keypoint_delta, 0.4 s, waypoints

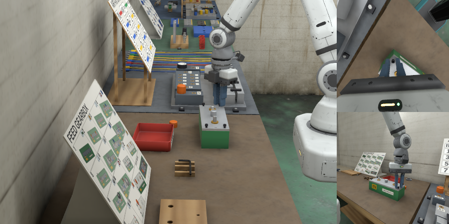R 182 589 1827, 0 100 0, 68 0 -74, 16. Base. Camera 672, 0 33 95, 100 -1 0

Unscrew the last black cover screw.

R500500500531500509468500491 B500500500
